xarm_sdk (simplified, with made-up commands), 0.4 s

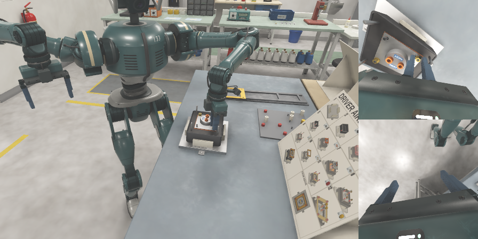R 250 -379 235, 0 0 -100, -18 98 0, 110. L 457 151 88, 1 0 -100, 95 -30 1, 18. Base. Camera 1041 -309 604, -74 38 -56, 46 89 1
right.set_servo_cartesian([249.9, -379.3, 234.9, 180.0, -0.2, -169.5])
right.set_gripper_position(850)
left.set_servo_cartesian([456.9, 151.3, 88.3, 179.6, 0.1, 72.3])
left.set_gripper_position(141)
base.move(0.0, 0.0, 0.0)

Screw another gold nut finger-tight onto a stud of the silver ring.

right.set_servo_cartesian([249.8, -379.2, 234.9, 180.0, -0.2, -169.5])
left.set_servo_cartesian([456.8, 151.3, 88.4, 179.5, 0.1, 72.3])
left.set_gripper_position(2)
base.move(-0.1, 0.1, 0.0)
